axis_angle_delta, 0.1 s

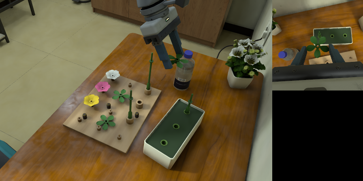R 597 519 223, 52 2 -85, 4 -100 0, 59. Camera 803 25 631, -38 58 -72, 81 58 4

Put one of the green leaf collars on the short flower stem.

position: 4.4 -0.5 -2.3; rotation: 0.00 0.00 1.00 5.9; gripper: 5.6
